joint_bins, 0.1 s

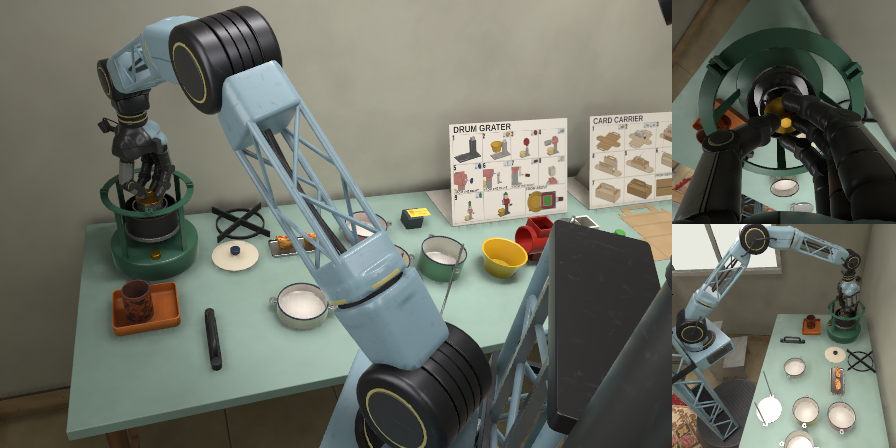R joints 22 46 -11 73 6 60 67, 790 -401 986, -1 -6 -100, -16 -99 6, 12, tips 0 -16 175, 30 5 176, 0 19 179, -30 5 176. Torso joints 485. Base. Camera 100 451 1695, 20 -77 -60, -94 -32 10

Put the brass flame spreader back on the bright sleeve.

128 128 128 128 128 128 128 0 128 128 128 128 128 128 128 128 128 128 128 128 128 128 128 128
